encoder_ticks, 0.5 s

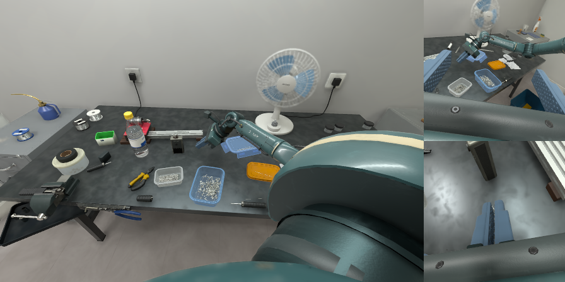R joints 24 47 -14 72 -98 60 -51, 568 -392 53, 55 44 -71, 63 -78 0, 4. L joints 42 21 -7 94 -69 88 -43, 473 96 371, -8 -99 -7, -99 7 7, 110. Torso joints 372. Camera 93 -56 560, 58 -50 -64, -66 -76 0
2318,2578,1887,2868,928,2728,1462,4,2525,2288,1967,3118,1261,3047,1561,110,372

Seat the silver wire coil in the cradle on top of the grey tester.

2515,2549,1839,2779,963,2887,1386,6,2526,2289,1967,3119,1261,3047,1562,110,372
